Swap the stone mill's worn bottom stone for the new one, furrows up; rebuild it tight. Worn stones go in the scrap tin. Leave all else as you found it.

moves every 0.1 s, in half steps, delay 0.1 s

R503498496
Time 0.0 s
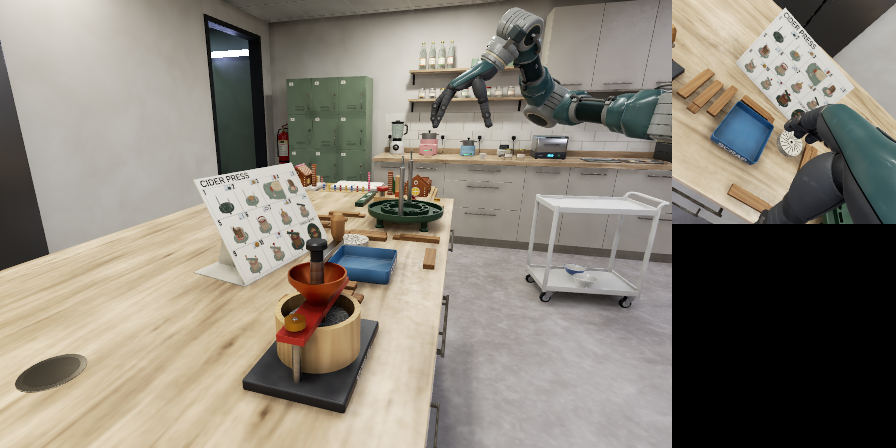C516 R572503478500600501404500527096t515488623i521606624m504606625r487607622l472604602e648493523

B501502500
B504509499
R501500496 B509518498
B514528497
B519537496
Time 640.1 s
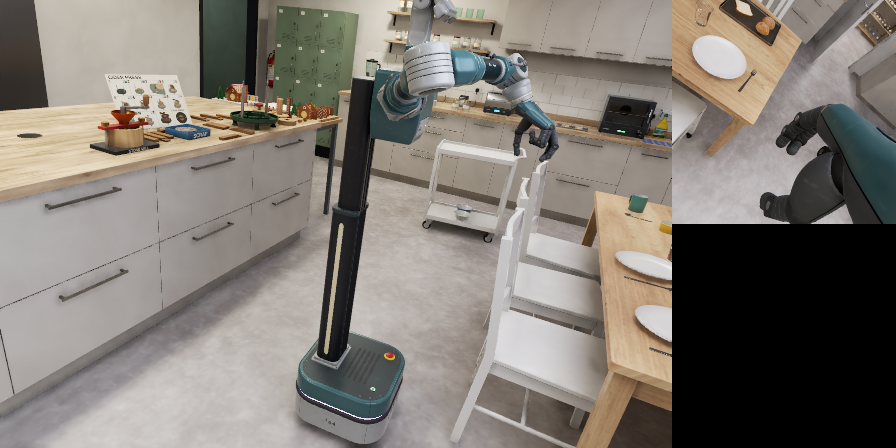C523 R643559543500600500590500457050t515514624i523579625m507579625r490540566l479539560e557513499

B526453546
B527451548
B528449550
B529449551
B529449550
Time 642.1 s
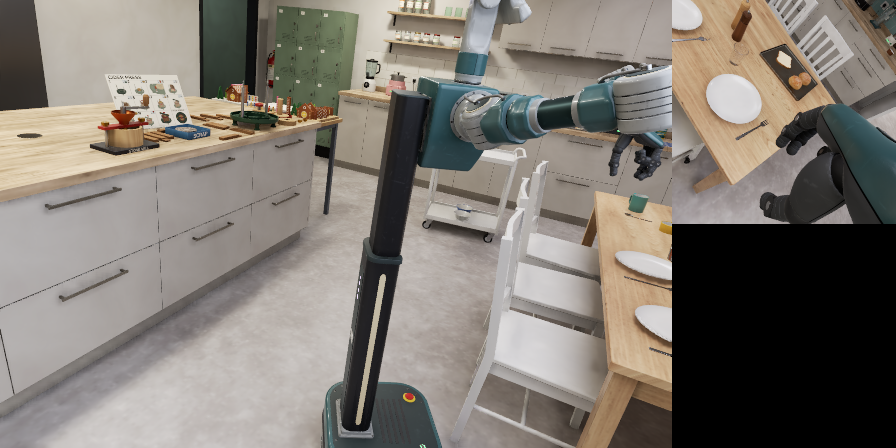C523 R692559519500600500600500501050t515514624i523579625m507579625r490540566l479539560e634512441

hold
hold
hold
hold
R498502502
R498508502e496514496
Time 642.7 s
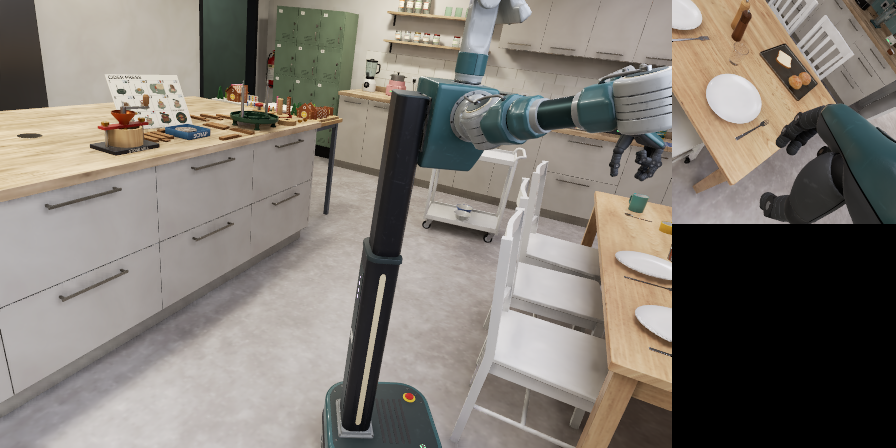C523 R692559518500600500600500501050t515514624i523579625m507579625r490540566l479539560e634512441

R498516502e496522498
R498524502e496528498
R498528502e498534498
R496536504e498540496
R496542504e498544496
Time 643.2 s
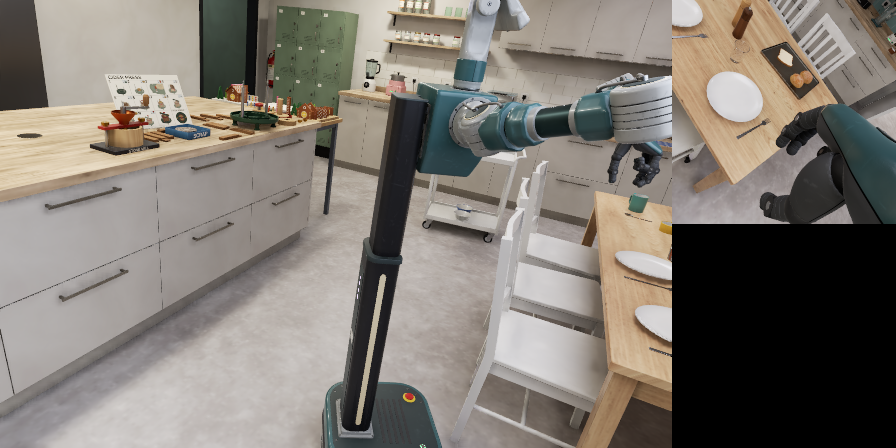C523 R692565518500600500600500501050t515514624i523579625m507579625r490540566l479539560e634519441

R498548502e498546496
R498546502e498546496
R498542502e496544498
R496540504e496546498
R496542504e496548498
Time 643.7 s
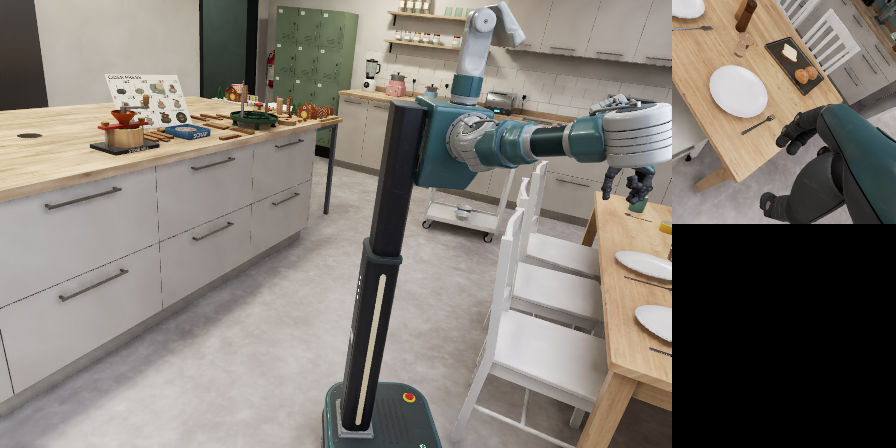C523 R692575518500600500600500501050t515514624i523579625m507579625r490540566l479539560e635528441

R498546504e498550498
R498546502e496550498
R498546502e496550496
R498544502e496550496
R498544502e498550498
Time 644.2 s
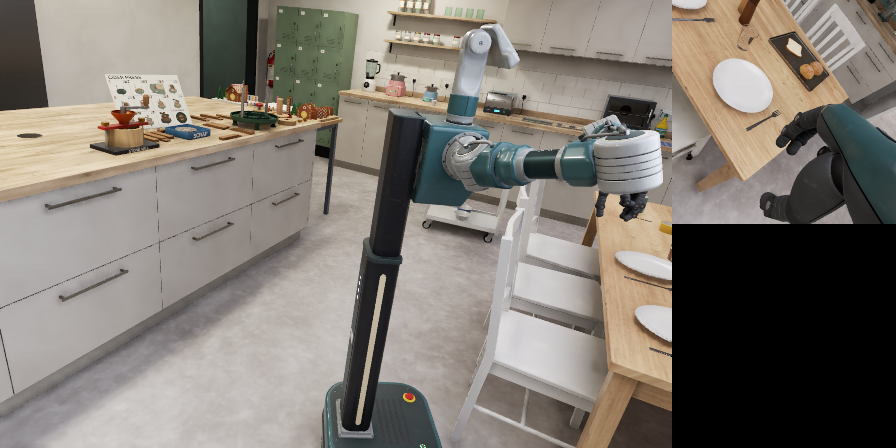C523 R692587518500600500600500501050t515514624i523579625m507579625r490540566l479539560e635539441

R498542502e496548498
R498544502e496548498
R498546502e498550498
R496546502e498550498
R496542502e498548498
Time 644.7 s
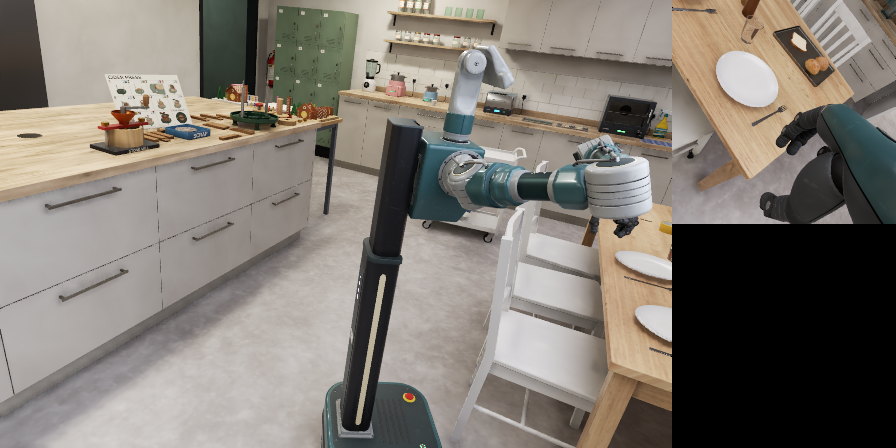C523 R692599518500600500600500501050t515514624i523579625m507579625r490540566l479539560e635551441

R498540504e498544498
R498540504e498544498
R498542502e496546498
R498544502e496550496
R498544502e496550498
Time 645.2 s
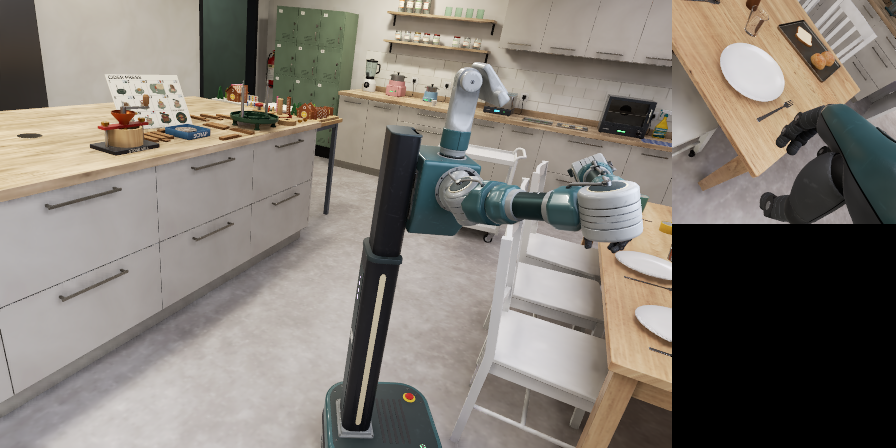C523 R692610518500600500600500501050t515514624i523579625m507579625r490540566l479539560e635562441

R498546502e498550498
R498544502e496548498
R498546502e498548498
R498542502e498546498
R498540502e498544498
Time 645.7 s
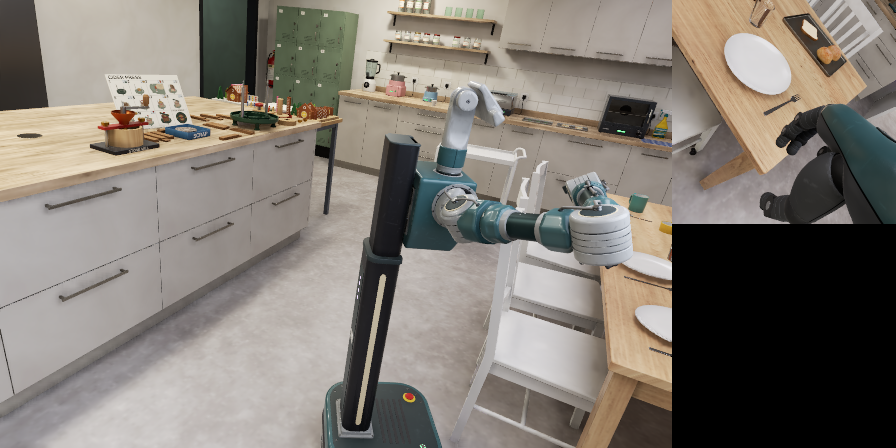C523 R692621518500600500600500501050t515514624i523579625m507579625r490540566l479539560e634574441

R498538502e496544498
R498544502e496548498
R498546502e498550498
R498544502e498548498
R498542502e498546498
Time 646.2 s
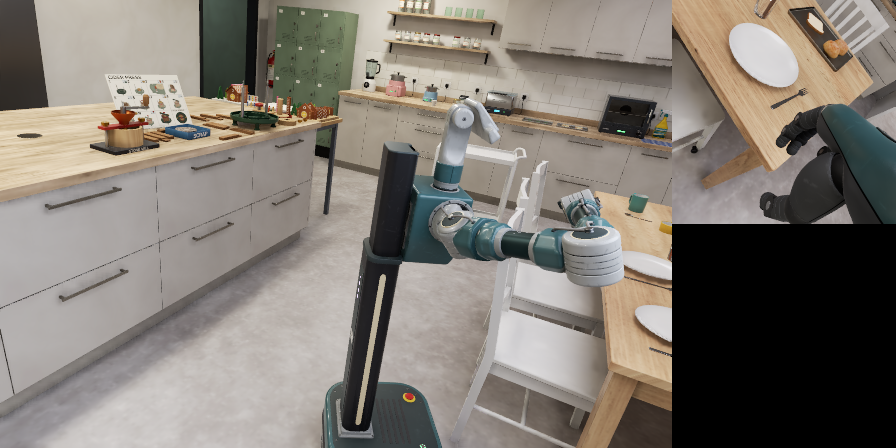C523 R692633518500600500600500501050t515514624i523579625m507579625r490540566l479539560e634585441

R496540502e498544498
R498538502e498542498
R498540502e498542498
R498538502e498542498
R498536502e496540498
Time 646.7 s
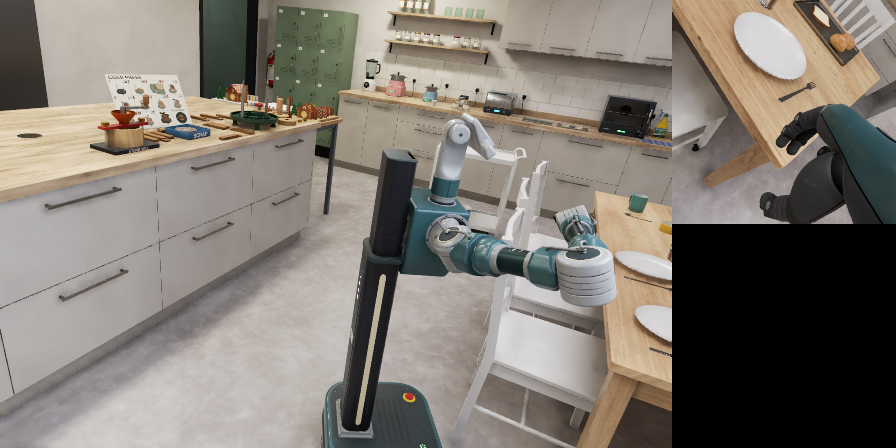C523 R692643518500600500600500501050t515514624i523579625m507579625r490540566l479539560e635595441

R498538502e496542498
R498540502e498546498
R498538502e498544498
R498534502e496540498
R498526502e496536500
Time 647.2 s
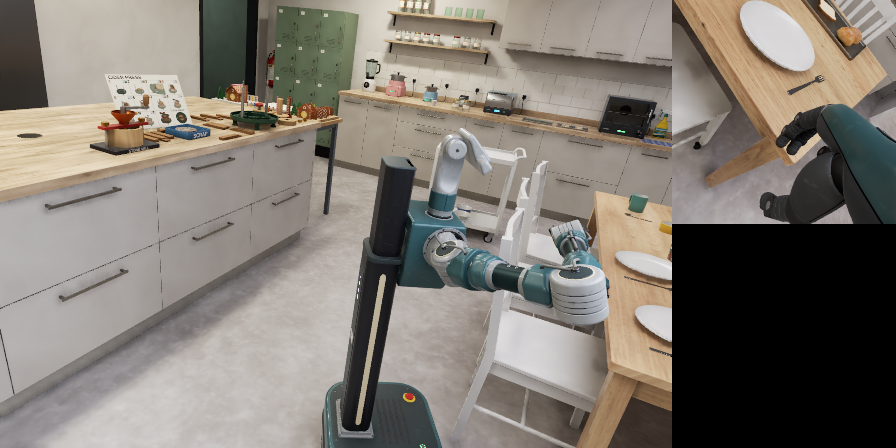C523 R692653518500600500600500501050t515514624i523579625m507579625r490540566l479539560e634606441

R498518502e496528500
R498512502e498518498
hold
hold
hold
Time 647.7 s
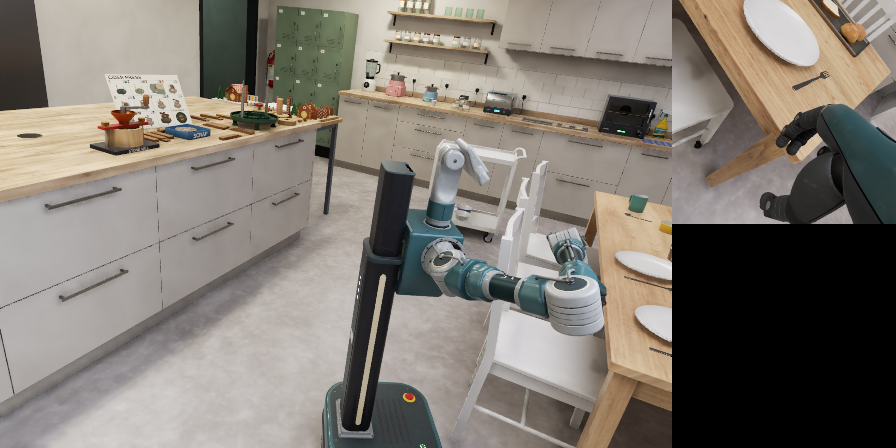C523 R692657518500600500600500501050t515514624i523579625m507579625r490540566l479539560e634611441

hold
R500502502
R500506502e498510498
R498512502e498516498
R498520502e496524498
R498526502e498530498
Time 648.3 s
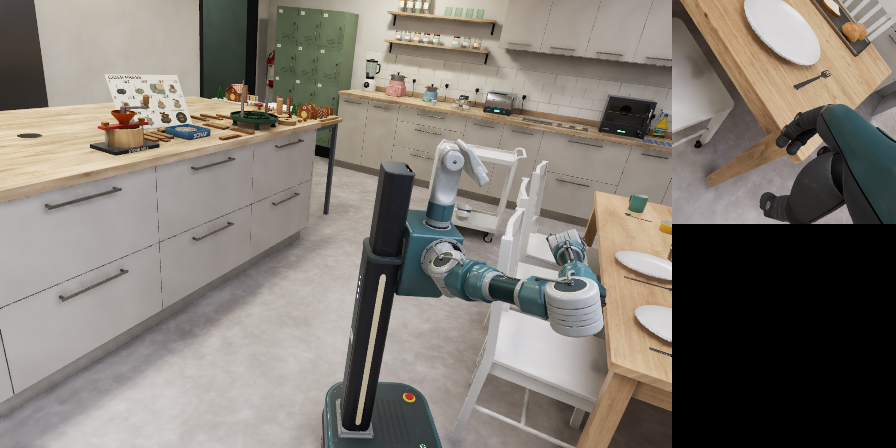C523 R692659518500600500600500501050t515514624i523579625m507579625r490540566l479539560e634612441

R498534502e498538498
R498538502e498542498
R498546502e498548498
R498550502e498550498
R498554502e498552498
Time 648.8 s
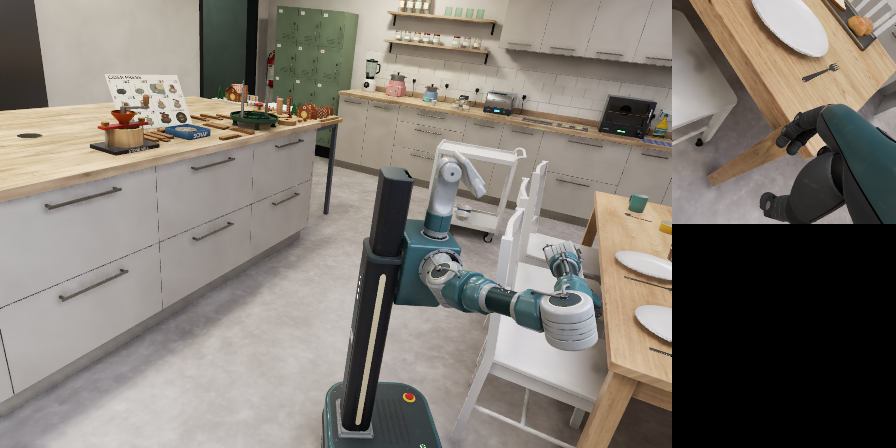C523 R692668518500600500600500501050t515514624i523579625m507579625r490540566l479539560e634621441

R498554502e498554496
R498552502e498552498
R498546502e498550498
R498542502e498548498
R498542502e498548498
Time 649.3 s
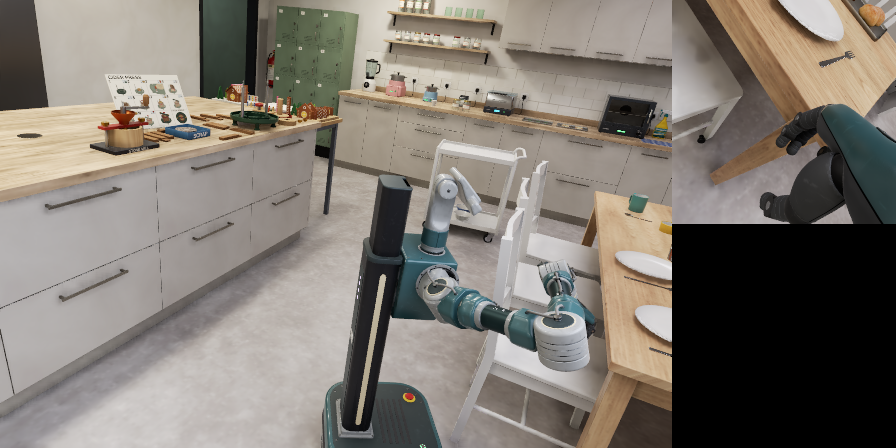C523 R692682518500600500600500501050t515514624i523579625m507579625r490540566l479539560e634634441

R498546500e498548498
R498544500e498546498
R498540502e498544498
R500538502e498544498
R500540502e498544498
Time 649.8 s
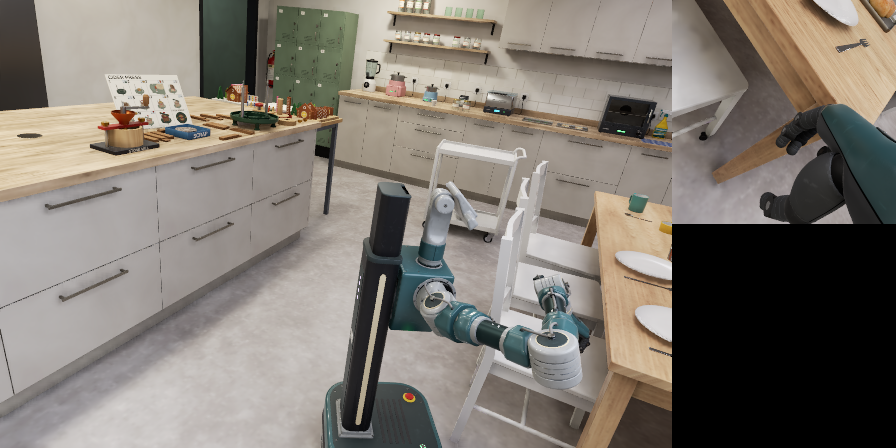C523 R692693518500600500600500501050t515514624i523579625m507579625r490540566l479539560e634645441

R498540502e498544498
R498540502e498544498
R498540502e498544498
R498542502e498544498
R498542502e498544498
